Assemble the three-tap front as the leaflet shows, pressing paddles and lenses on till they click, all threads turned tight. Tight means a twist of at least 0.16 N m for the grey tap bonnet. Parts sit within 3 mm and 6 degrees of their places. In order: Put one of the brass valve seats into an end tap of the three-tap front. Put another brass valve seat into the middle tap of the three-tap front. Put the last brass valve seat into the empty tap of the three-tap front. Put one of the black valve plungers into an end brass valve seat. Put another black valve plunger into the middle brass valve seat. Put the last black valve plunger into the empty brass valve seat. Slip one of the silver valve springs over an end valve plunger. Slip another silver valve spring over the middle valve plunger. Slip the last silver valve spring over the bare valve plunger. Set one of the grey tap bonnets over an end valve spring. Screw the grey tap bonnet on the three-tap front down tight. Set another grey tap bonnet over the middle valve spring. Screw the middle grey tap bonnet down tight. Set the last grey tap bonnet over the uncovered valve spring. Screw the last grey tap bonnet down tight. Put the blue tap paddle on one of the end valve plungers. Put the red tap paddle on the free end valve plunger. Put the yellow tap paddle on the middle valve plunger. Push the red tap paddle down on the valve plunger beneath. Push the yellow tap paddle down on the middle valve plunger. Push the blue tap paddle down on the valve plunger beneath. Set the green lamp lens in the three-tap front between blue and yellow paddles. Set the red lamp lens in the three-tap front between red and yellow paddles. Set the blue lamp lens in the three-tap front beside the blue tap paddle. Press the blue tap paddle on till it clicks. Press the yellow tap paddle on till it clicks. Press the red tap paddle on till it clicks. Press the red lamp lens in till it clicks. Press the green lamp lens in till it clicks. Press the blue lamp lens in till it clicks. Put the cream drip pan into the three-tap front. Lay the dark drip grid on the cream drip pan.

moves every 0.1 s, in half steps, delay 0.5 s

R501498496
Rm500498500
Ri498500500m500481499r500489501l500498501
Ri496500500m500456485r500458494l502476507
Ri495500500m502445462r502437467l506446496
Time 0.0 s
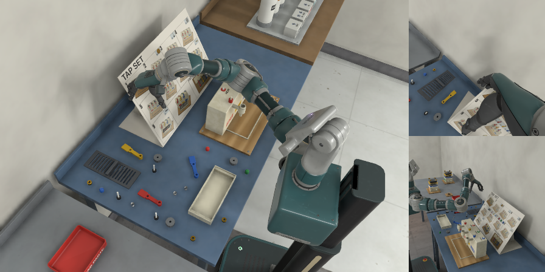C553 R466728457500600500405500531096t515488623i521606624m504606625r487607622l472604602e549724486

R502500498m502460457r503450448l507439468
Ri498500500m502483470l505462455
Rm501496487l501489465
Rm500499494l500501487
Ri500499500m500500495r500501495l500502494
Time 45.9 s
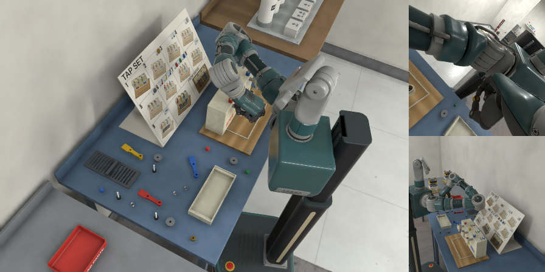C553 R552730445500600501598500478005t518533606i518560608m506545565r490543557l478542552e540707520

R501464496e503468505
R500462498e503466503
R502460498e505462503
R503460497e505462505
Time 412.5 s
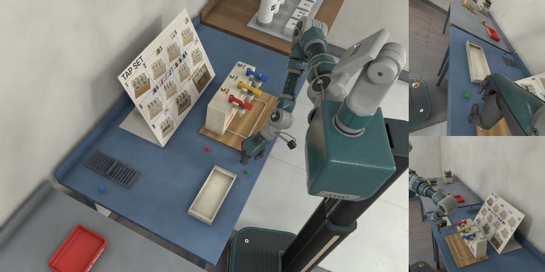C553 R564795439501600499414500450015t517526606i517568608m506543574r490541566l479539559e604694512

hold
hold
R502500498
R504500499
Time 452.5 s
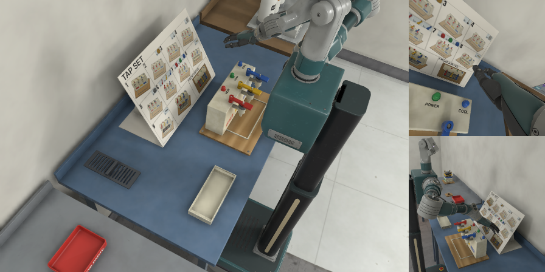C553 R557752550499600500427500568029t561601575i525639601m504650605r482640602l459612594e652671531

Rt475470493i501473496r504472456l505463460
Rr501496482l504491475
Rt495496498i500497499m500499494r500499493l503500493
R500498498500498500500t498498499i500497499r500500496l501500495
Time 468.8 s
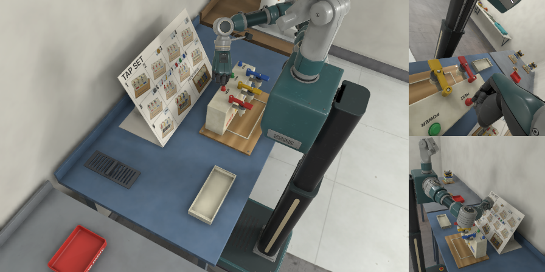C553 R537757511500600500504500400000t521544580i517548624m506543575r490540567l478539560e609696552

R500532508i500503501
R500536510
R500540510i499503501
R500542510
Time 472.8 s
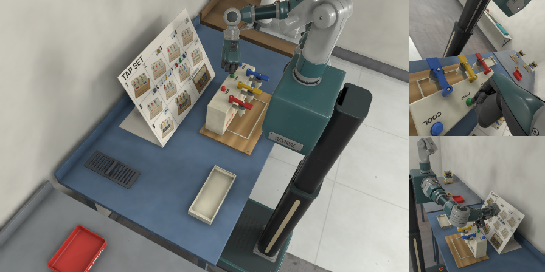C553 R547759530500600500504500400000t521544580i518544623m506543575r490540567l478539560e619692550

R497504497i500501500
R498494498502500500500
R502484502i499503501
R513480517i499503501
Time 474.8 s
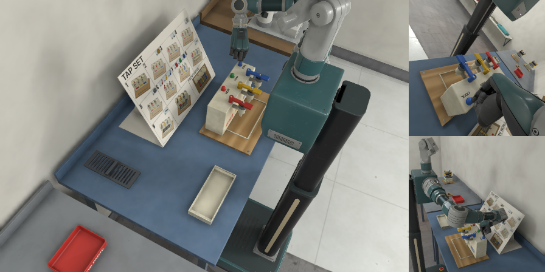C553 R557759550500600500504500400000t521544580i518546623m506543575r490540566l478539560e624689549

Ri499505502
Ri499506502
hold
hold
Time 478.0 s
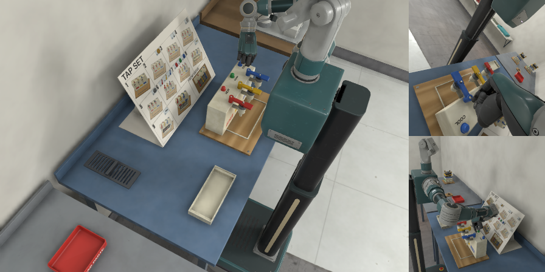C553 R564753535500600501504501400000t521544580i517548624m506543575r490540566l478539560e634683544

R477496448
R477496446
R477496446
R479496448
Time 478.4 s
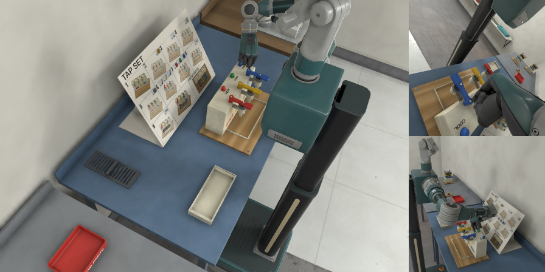C553 R563753533500600500504500400000t521544580i517548625m506543575r490540566l478539560e634683545

R480496450
R482496455
R488496473
R496498489
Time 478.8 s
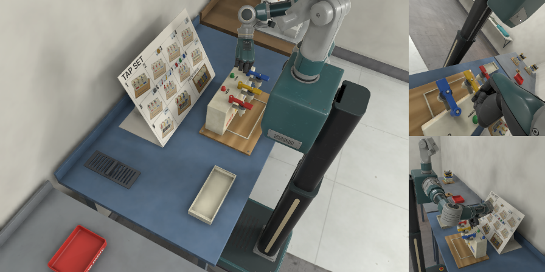C553 R559752524500600501504501400000t521544580i517548625m506543575r490540566l478539560e632684546

hold
hold
hold
hold
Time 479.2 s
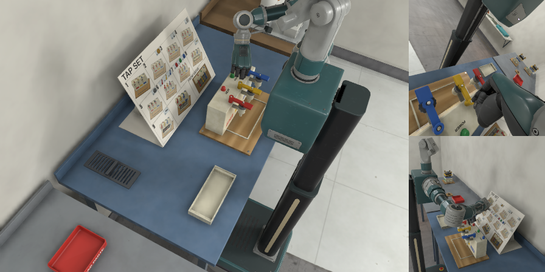C553 R555751514500600500504500400000t521544580i517548625m506543575r490540566l478539560e628687547

Rt500500508i499509503m500500504
Rt498491529i500528505m499505522
Rt496467542i501544502m499527543
Rt495449533i504544498m500552544
Rt497455514i504530495m501555525l501500500
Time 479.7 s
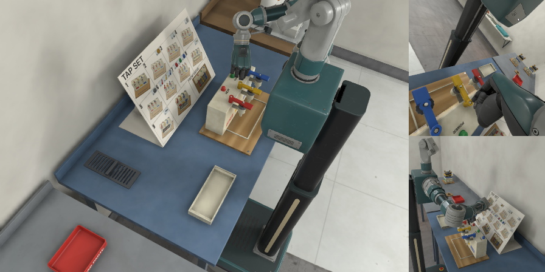C553 R555751514500600500504500400000t521544580i517548625m506543575r490540566l478539560e628687547

Rt498473500i503515496m501534506
Rt499489498i504506499m501516500
hold
Rt500504501i502500500m500497500
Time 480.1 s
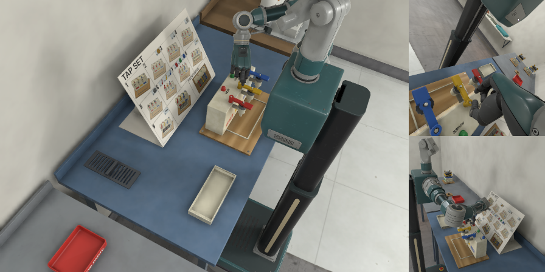C553 R555751514500600500504500400049t517515623i518591628m505568619r490540566l478539560e628687547

R501490496t500511501i501493501m500489500
R501478496t500515501i500487501m500489500
R501470496t500512500i500487500m500488500
R501470496t500511500i500489500m500488500
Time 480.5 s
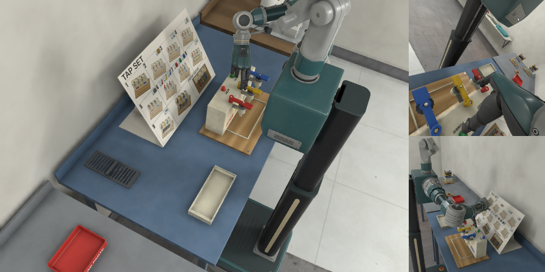C553 R555751514500600500504500400096t515489623i522604625m506604625r490540566l479539560e628687547

R500470498t500513500i500489500m500488500
R500472498t500513500i500488500m500488500
R500480498t500511500i500489500m500488500
Rt500510500i500488500m500487500
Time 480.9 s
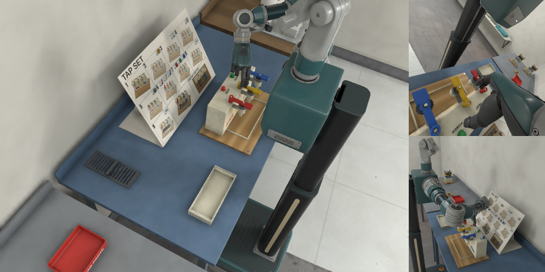C553 R555749514500600500504500400078t515501625i524594626m506594626r490540566l479539560e628687547

Rt500509500i500488500m500489500
Rt500508500i500494500m500494500
R501500496t500503500i500495500m500497500
Ri500498500 B496500500
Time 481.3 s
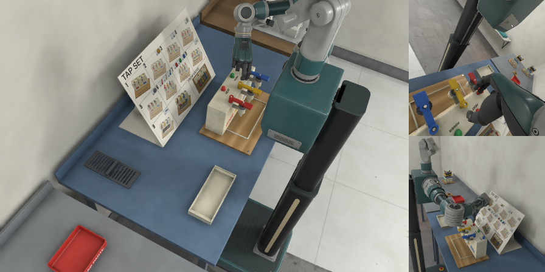C553 R555742514500600500504500400045t515517625i524578626m506577626r490540566l479539560e629686547

Rt500504499i500495499m500496499r500501498l500500498 B487500500
Rt500502500i500499500m500499500r500501500l500500499 B473500500
B460500500
Rr500500501l500500501 B450501500
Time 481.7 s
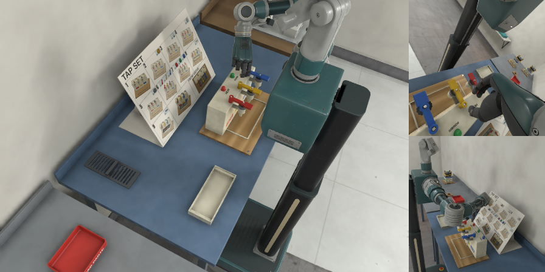C553 R555742514500600500504500400026t515526625i524568626m506567626r490540566l479539560e629686547

Rm500501500 B445501500
B442501500
B443500500
B447500500
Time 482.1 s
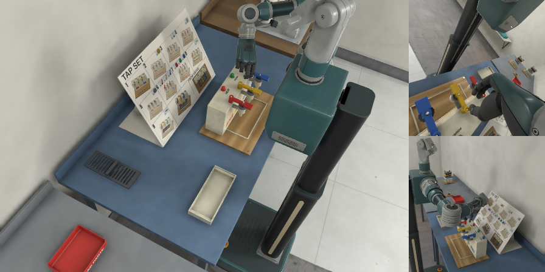C553 R560742511500600500504500400021t515529624i524564625m506564625r490541566l479539559e634685544

B454500500
B464500500
B476500500
B489500500
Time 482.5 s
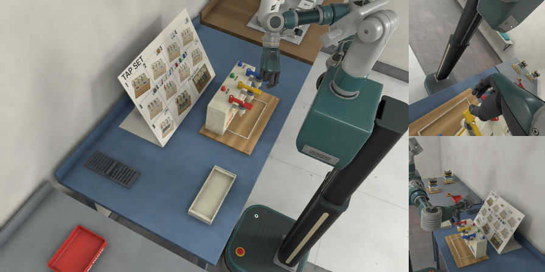C553 R582742499500600500504500400022t515528625i524565626m506565626r490540566l479539560e654685534

hold
hold
hold
hold
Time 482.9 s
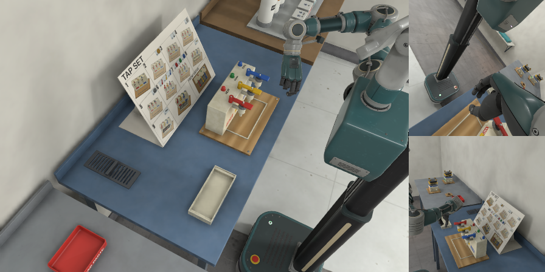C553 R600742490499600500504501400022t515528625i524565626m506565626r490540566l479539560e673686524

hold
hold
hold
hold
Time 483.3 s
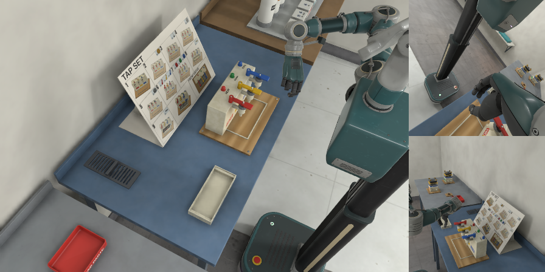C553 R599742491500600500504500400022t515528625i524565626m506565626r490540566l479539560e673686523

R491506486
R482512471500504500500
R470522452500518500500
R461528438498532500500
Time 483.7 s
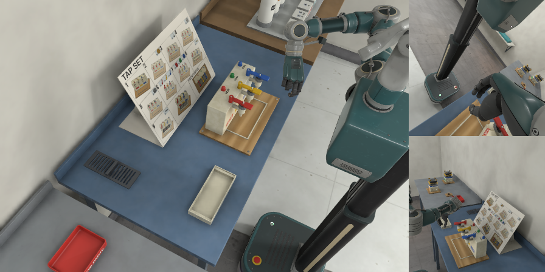C553 R600742491500600500504500400022t515528625i524565626m506565626r490540566l479539560e674686523

R453534428496544501500
R448538423496552501500
R446540420496556501500
R446538422497556503500
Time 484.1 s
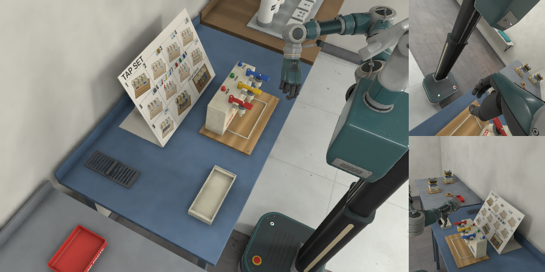C553 R596745486500600500499500400022t515528625i524565626m506565626r490540566l479539560e670688525

R449538425497556505500
R451536425497558505500
R453534426495558505500
R453534426497556505500
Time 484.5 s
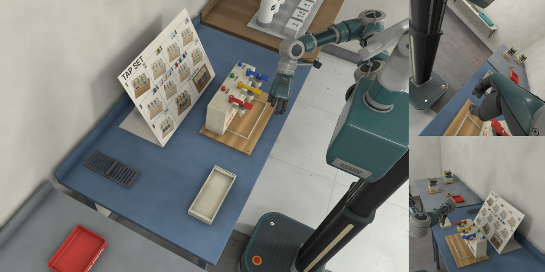C553 R585753470500600497464497407022t515528625i524565626m506565626r490540566l479539560e664694526

R453534426497556505500
R451534425499556506500
R451534427499558506500
R450534429499558506500e435626417
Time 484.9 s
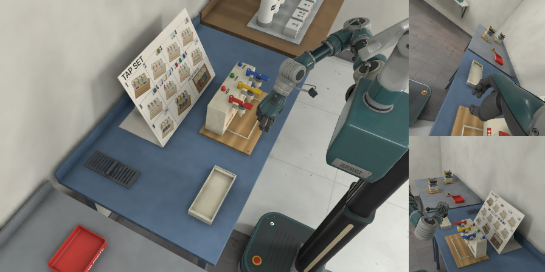C553 R574761455496600495430494429022t515528625i524565626m506566626r490540566l479539560e654705526

R451536427501558506500e435620399
R449536425501558506500e437614381
R448538423501558506500e442602366
R448540423503558505500e444584358
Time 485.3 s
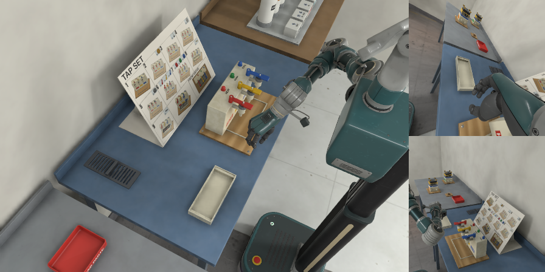C553 R564768440491600496408490462022t515528625i524565626m506566626r490540566l479539560e640728517

R446540420503556505500e447566355
R449540419503554505500e451548356
R453538426503546505500e459528374
R461536438503534503500e468514398
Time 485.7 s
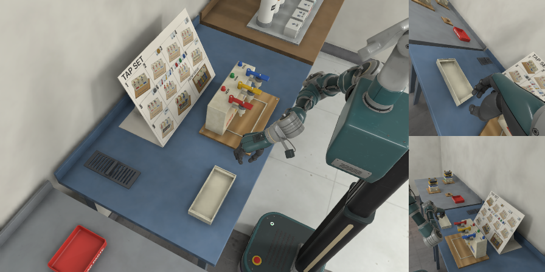C553 R554775427487599498401487497022t515528625i524565626m506566626r490540566l479539560e630747500

R474530461502520502500e481506438
R486524478
R496512491
hold
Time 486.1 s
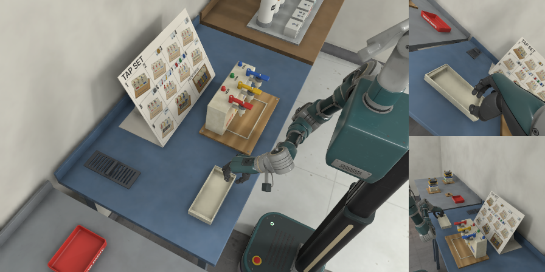C553 R542783411485599505408484536022t515528625i524565626m506566626r490540566l479539560e618762470

hold
hold
hold
R500500500
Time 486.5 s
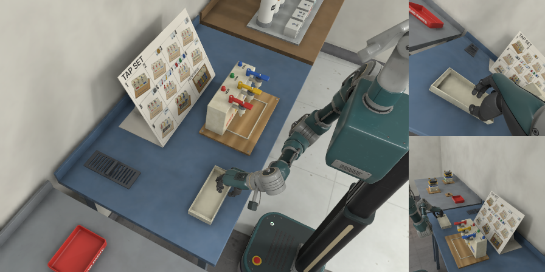C553 R537789404484598508413482547022t515528625i524565626m506566626r490540566l479539560e613764455

hold
R502500500
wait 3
R500514498
R500528498
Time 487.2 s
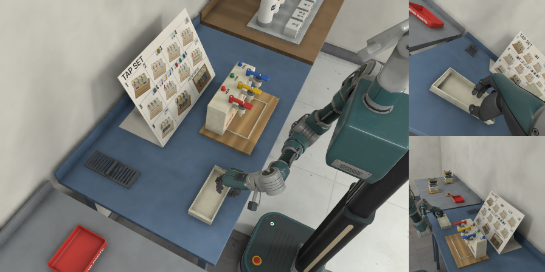C553 R537789404484598508413482546022t515528625i524565626m506566626r490540566l479539560e614764455

R502536500
R502536498500498500500
R502534498
R502532498
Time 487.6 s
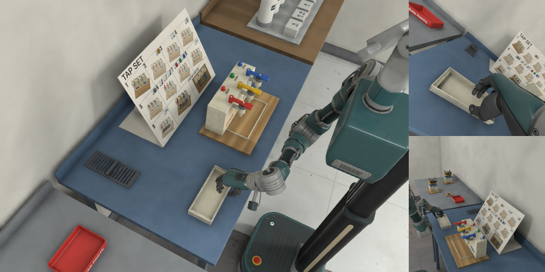C553 R537790404484598508413482546022t515528625i524565626m506566626r490540566l479539560e614764455

R500526498e499500504
R500518498
R500508500
hold
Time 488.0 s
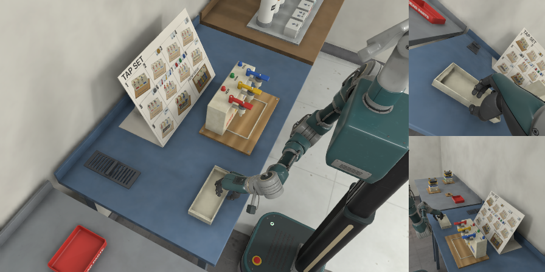C553 R537798404484598508413482546022t515528625i524565626m506566626r490540566l479539560e616764456

hold
Rt500504500i500496500m500497500
Rt500506500i500494500m500495500
Rt500506500i500494500m500495500
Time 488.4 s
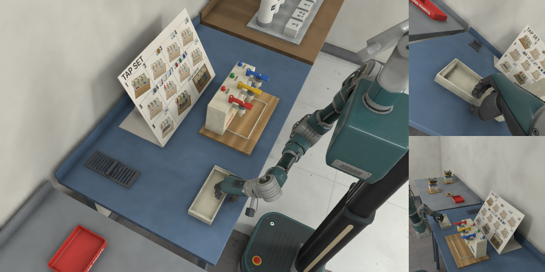C553 R537802404484598508413482546022t515528625i524565626m506566626r490540566l479539560e616764456

Rt500506500i500494500m500494500
Rt500505500i500494500m500494500
Rt500505500i500494500m500494500
Rt500505500i500494500m500494500
Ri500498499m500497499
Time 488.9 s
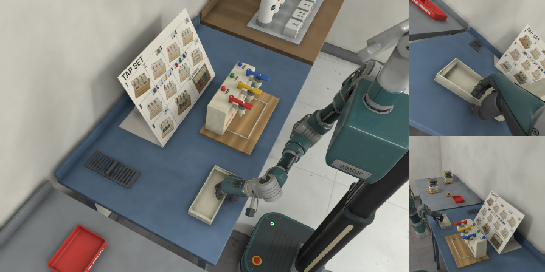C553 R537802404484598507413482546014t515533625i524561626m506562626r490540566l479539560e616765456

Rt502520492i497489495m499491495r500500498l500500499
Rt505538478i494480490m499483489r500500497l501500497
Rt509548464i493473485m498477484
Rt508546466m499477484r500500497l501501497
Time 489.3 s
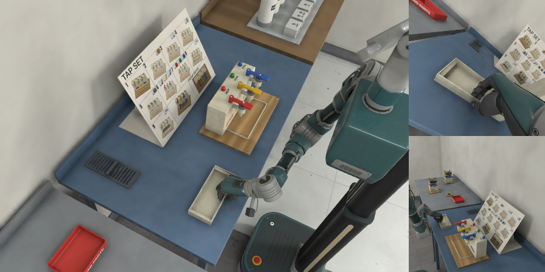C553 R537802404484598507413482546001t515538625i524554626m506555626r490540566l479539560e616765456

Rt508547466i491473484m499475483r500500497
Rt508546467i492472484l500500498
Rr500500497l500500498
hold
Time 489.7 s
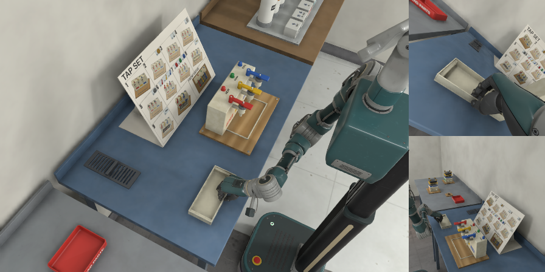C553 R537802404484598508413483546000t515541624i524553626m505553625r490540565l479539559e616765456

R502494500r499500497l500501498
R503486503
R510478510r500501498l500501498
R517472522
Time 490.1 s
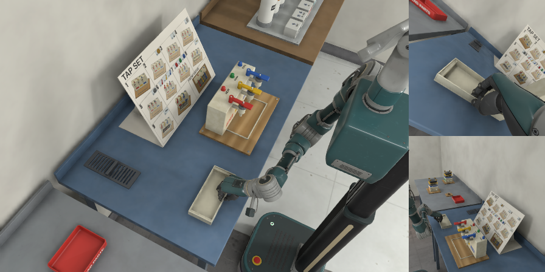C553 R537802404484598507413482546000t515542624i524553626m506553625r491540561l479540555e616765456

R528472537
R538474552r499501499l500501499
R547480566502500502500e540492567
R553484576e548486579
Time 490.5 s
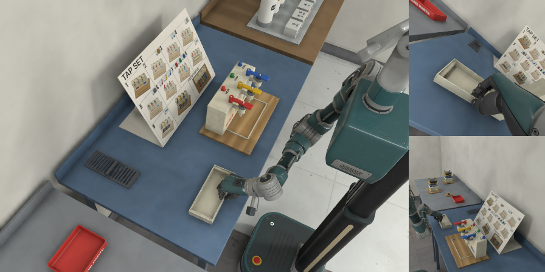C553 R538799406484598507413482546000t515542624i524552626m506553625r490541558l478541552e617765457

R556488580r500501499e558480581
R558490579e564476578
R558492579502500500500e566468579
R558496581e569460577
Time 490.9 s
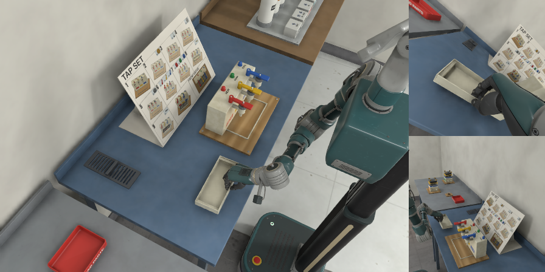C553 R545794416484598508413482546000t515542624i524552626m506553625r490542557l478542551e624764468

R558498581e571452578
R558498581502500502500e573444574
R558498579e572434572
R556498578e571424567
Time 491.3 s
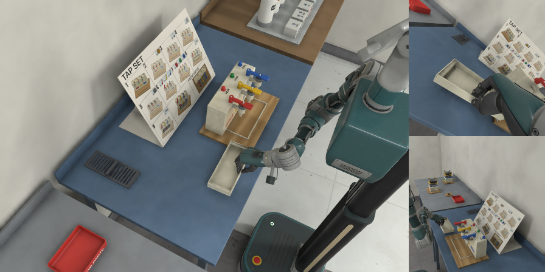C553 R556792431483598508413481545000t515542624i524552626m506553625r490542556l478542551e633760481

R556498580e568414563
R558500581502502502500e567406558
R558500581
R558500579
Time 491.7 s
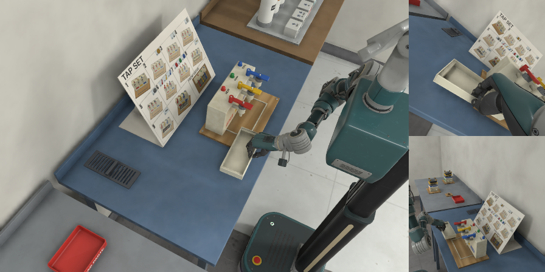C553 R570791451482598509413480545000t515542624i524552626m506553625r490543556l478542551e652747501

R556498580
R556498580502500500500
R552498579
R538500574502500502500
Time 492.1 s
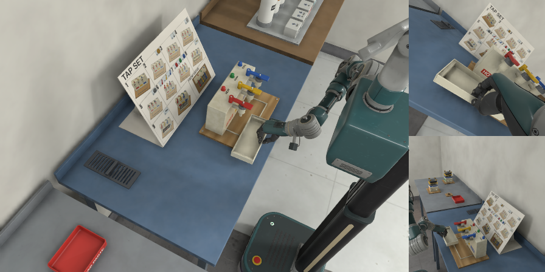C553 R582791469481598509413479545000t515542624i524552626m506553625r490543556l478542551e666728513

R495506560
R451512544
R436512531
R445508524
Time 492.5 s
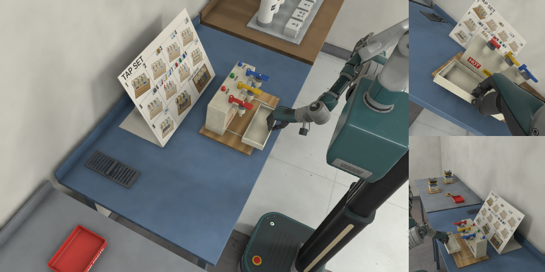C553 R592791484481598509413479545000t515542624i524552626m506553625r490543556l478542551e674712518

R461506518
R473504512
R487502505
hold
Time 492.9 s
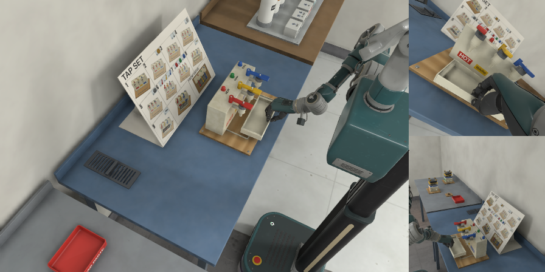C553 R587793497480598510414478545000t515542624i524552626m506553625r490543556l478542551e674705520

hold
Rt509546467i492471483r500501500
hold
hold
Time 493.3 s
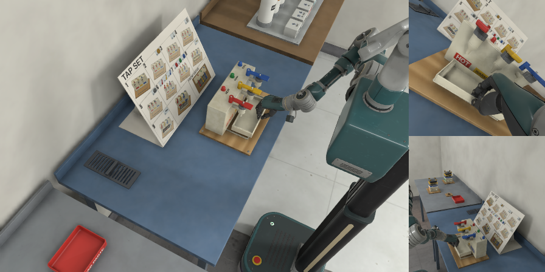C553 R581795500480598510414478545000t515542624i524552626m506553625r490543556l478542551e672708520

R501498496
hold
hold
hold
R496498501500500502500
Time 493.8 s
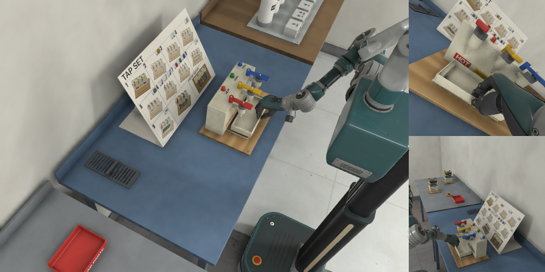C553 R581795500480597510414478545000t515542624i524552626m506553625r490543556l478542551e672708520

R491500504
R489500504501502504500
R489500504
R493504503
R496508501500500502500
R498510498e491502502
R500510498e496502501
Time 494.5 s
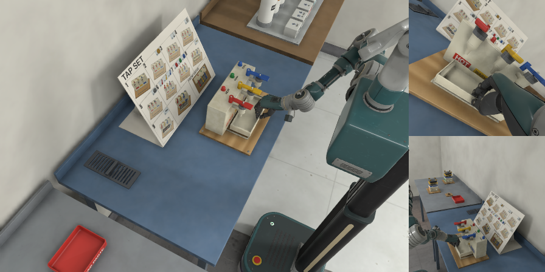C553 R580795501479597510414477545000t515542624i524552626m506553625r490543556l478542551e672709520

R500510498e498504500
R503510497
hold
hold
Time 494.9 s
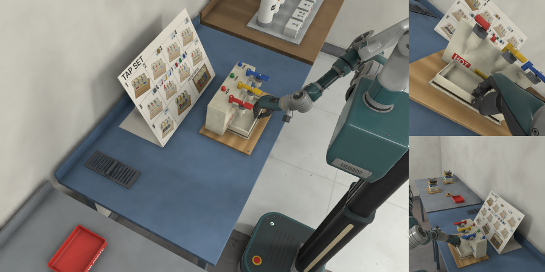C553 R578796502478597509415476546000t515542624i524552626m506553625r490543556l478542551e671711520

hold
hold
R500498500
hold
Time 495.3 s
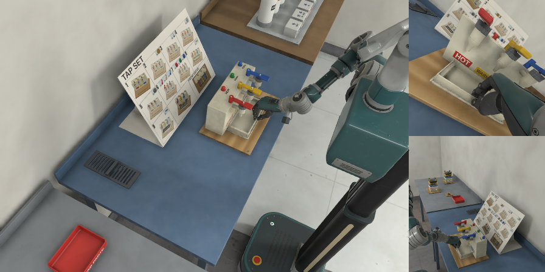C553 R578799502477597510415476546000t515542624i524553626m506553625r490543556l478542551e670712520

R500500500t506537478i494477488m499481488
Rt502514495i498492497m500493497
Rt500499500i500501500m500501500
Rt500499500i500501500m500501500
Rt500499499i500502499m500501499
Rt500499499m500502499
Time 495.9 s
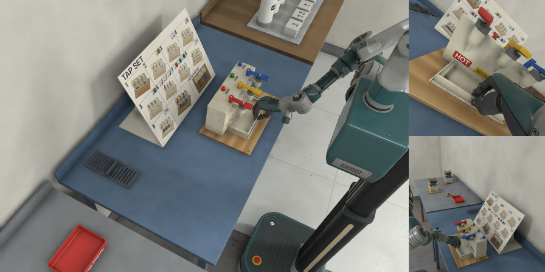C553 R578799502477597510415476546000t515542624i524553626m506553625r490543556l478542551e670712520

Rt500495500i500505500m500505500r500499501l500499501
Rt500490500i499508500m500509500r500500503l500500503
Rt500493500i500506500m500506500r500499504l500499504
Rt500497500m500502500r500497505l501498506
R501496496t500500501r500498506
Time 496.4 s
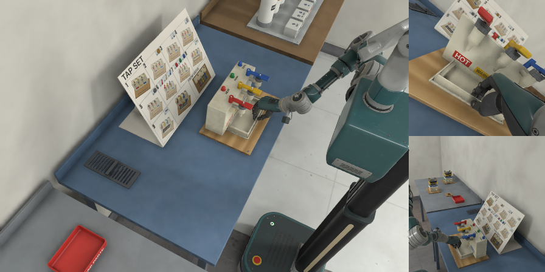C553 R578799502477597510415476546001t515539624i524555626m506555625r490543556l478542551e670712520

R501490496l500500502
R500482498r500500502l500500502
R500474498r500500502
R500470498
